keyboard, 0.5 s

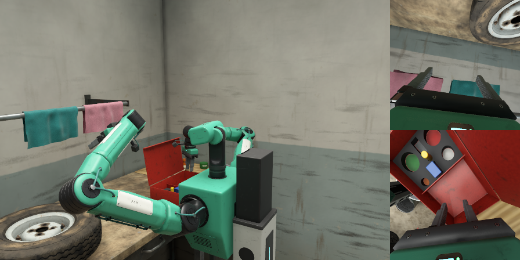R -40 519 1678, -5 100 0, -47 -2 88, 39. L -392 271 1252, -73 50 46, -53 1 -85, 110. Base. Camera 656, 0 17 98, 100 2 0

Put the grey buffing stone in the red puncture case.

R> d41 r6 w58 k3 e18 j6
